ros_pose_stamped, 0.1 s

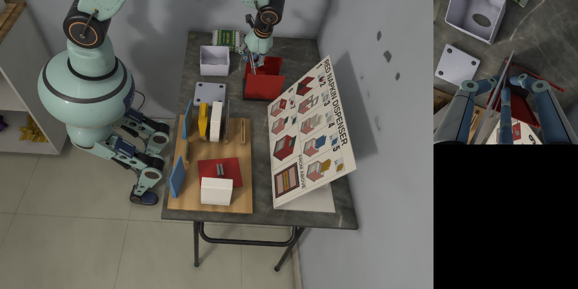R 491 79 145, -8 25 -96, 100 -3 -9, 17, tips 0 -16 147, 15 8 147, -14 8 147. Base. Camera 373 -838 901, 1 57 -82, 100 5 4
pose: {position: {x: 0.4911, y: 0.0789, z: 0.1452}, orientation: {x: -0.715, y: -0.687, z: -0.056, w: 0.120}}
gripper: {position: 0.0173}
thumb: {thumb_x: 0.0000, thumb_y: -0.0164, thumb_z: 0.1469}
index: {index_x: 0.0149, index_y: 0.0085, index_z: 0.1473}
middle: {middle_x: -0.0141, middle_y: 0.0083, middle_z: 0.1470}
base: {forward: 0.0000, left: 0.0000, turn_left: 0.000}

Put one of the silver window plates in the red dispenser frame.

pose: {position: {x: 0.4913, y: 0.0789, z: 0.1452}, orientation: {x: -0.715, y: -0.687, z: -0.056, w: 0.120}}
gripper: {position: 0.0169}
thumb: {thumb_x: 0.0000, thumb_y: -0.0165, thumb_z: 0.1469}
index: {index_x: 0.0140, index_y: 0.0084, index_z: 0.1473}
middle: {middle_x: -0.0147, middle_y: 0.0078, middle_z: 0.1470}
base: {forward: 0.0001, left: 0.0001, turn_left: 0.000}
